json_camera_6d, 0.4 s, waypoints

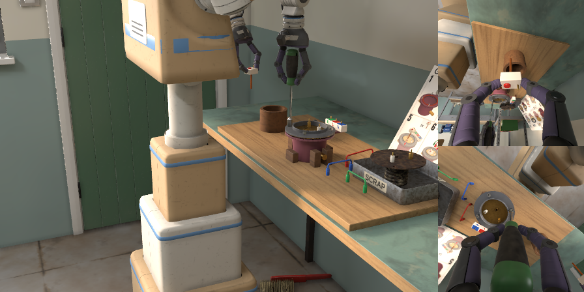R 209 -191 1535, 1 94 35, -81 -19 55, 18, tips 0 -17 146, 0 17 146. L 110 -272 1860, 30 95 -7, 80 -21 56, 31, tips 0 24 146, 0 -23 146. Base. Camera 591, -1 -94 -34
{"right": {"position": [0.209, -0.191, 1.535], "rotation": [-0.580, 0.291, -0.761, -0.815, -0.190, 0.548], "gripper": 0.018, "thumb": [0.000, -0.017, 0.146], "index": [0.000, 0.017, 0.146]}, "left": {"position": [0.110, -0.272, 1.860], "rotation": [-0.515, 0.223, 0.828, 0.803, -0.212, 0.556], "gripper": 0.031, "thumb": [0.000, 0.024, 0.146], "index": [0.000, -0.023, 0.146]}, "base": [0.000, 0.000, 0.000]}

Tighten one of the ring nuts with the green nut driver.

{"right": {"position": [0.209, -0.191, 1.536], "rotation": [-0.999, 0.005, 0.037, 0.033, -0.344, 0.938], "gripper": 0.004, "thumb": [0.000, -0.006, 0.142], "index": [0.000, 0.001, 0.140]}, "left": {"position": [0.111, -0.272, 1.859], "rotation": [-0.509, 0.222, 0.832, 0.807, -0.214, 0.551], "gripper": 0.016, "thumb": [0.000, 0.013, 0.142], "index": [0.000, -0.007, 0.141]}, "base": [0.000, -0.001, 0.000]}
